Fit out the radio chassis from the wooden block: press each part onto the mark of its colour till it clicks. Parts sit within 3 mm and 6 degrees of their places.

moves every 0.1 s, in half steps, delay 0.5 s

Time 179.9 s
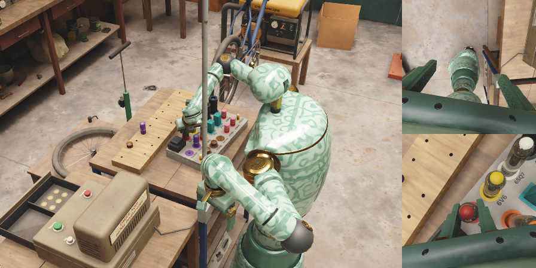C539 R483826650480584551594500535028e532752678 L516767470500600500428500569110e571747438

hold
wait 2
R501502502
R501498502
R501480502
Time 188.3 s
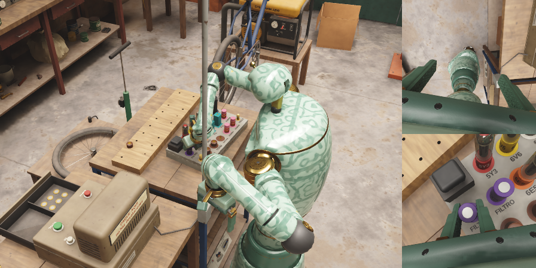C539 R488829623467583545581501558026e521752663 L516767470500600500428500569110e571747437

R502494499500502500510
R502494499500502500509
hold
hold
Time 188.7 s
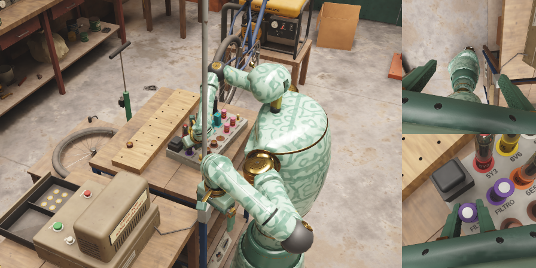C539 R488829623467584544581501559026e521752663 L516767470500600500428500569110e571747437

R500488500
R500466500
R496440501500498500500
R488422504500494500500
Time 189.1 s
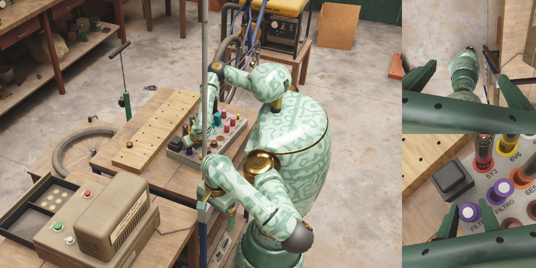C539 R488828623468584544582501558035e521752663 L516767470500600500428500569110e571747437

R463432508501486502500
R427466516502472503500
R400496521504464505507
R393512525502462506500
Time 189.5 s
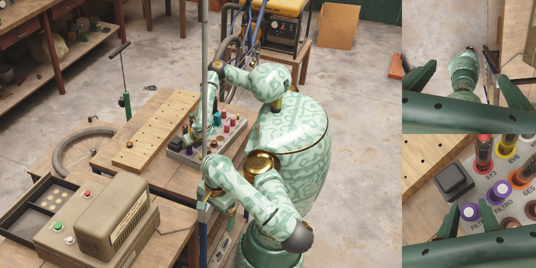C539 R488825623468584544582501558035e522750663 L516767470500600500428500569110e571747437

R392518523502460506500
R393522522502458506500
R393524522502460506500
R393526522502460506500
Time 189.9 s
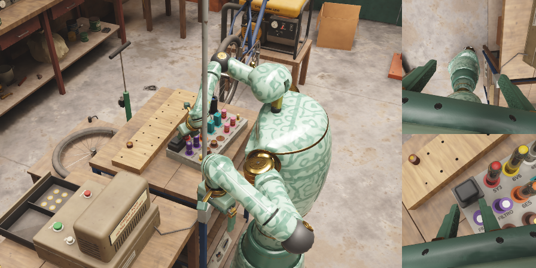C539 R477813625461583540572501569035e525743667 L516767470500600500428500569110e571747437

R393530522503460508500e489546493
R395532521503458508500e486550485
R399534520501460507500e483552478
R405538518501462507500
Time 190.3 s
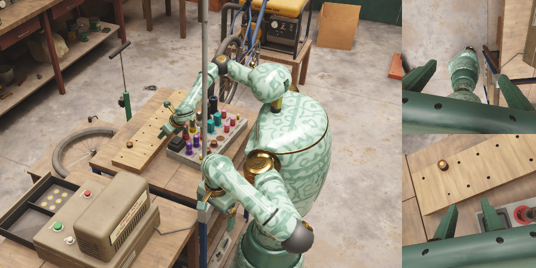C539 R457816629450581530553501585042e525748669 L516767470500600500428500569110e571747437

R421540516502470506500
R447536510502480506500
R471526505501488504500
R488514501
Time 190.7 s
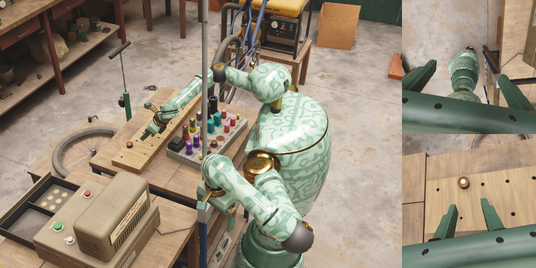C539 R432822634439578514524501597042e522760666 L516767470500600500428500569110e571747438

R498506501
hold
hold
R500518497
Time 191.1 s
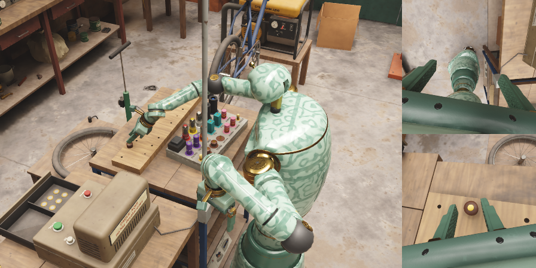C539 R419829636436577504506500600042e520768660 L516767470500600500428500569110e571747438

R502536496
R502534496
R502520499
hold
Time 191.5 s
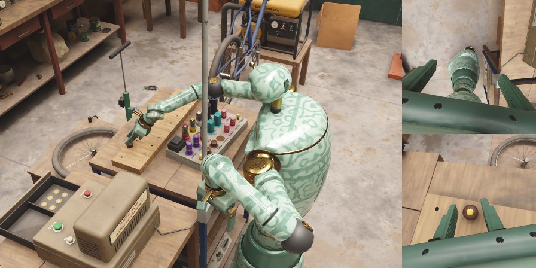C539 R417831637435576503504500600042e519770659 L516767470500600500428500569110e571747438

R501502502
hold
R500500500500500500460
R502500499500500500460
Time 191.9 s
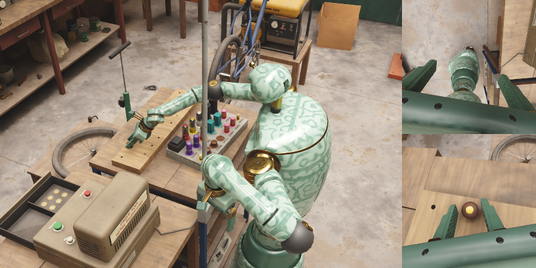C539 R417836636435576502504500600042e519773658 L516767470500600500428500569110e571747438

R502500499500500500467
hold
R501486502
R501464502
